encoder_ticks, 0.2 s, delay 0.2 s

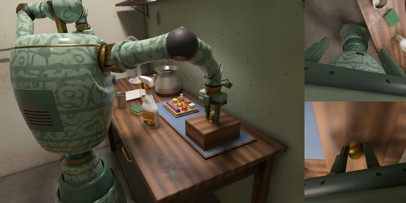R joints 74 122 -95 112 112 -69 41, 195 -600 113, 0 0 -100, -56 -83 0, 35. L joints 149 28 -103 119 163 -97 112, 340 78 389, 0 0 -100, 0 -100 0, 110. Torso joints 270. Base. Camera -656 -639 560, 86 32 -39, 31 -95 -9
2888,3437,965,3323,3326,1262,2516,35,3748,2362,872,3397,3902,942,3321,110,270,0,0,2048

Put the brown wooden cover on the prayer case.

2887,3436,965,3322,3326,1263,2517,21,3748,2362,872,3397,3902,942,3321,110,270,0,0,2048
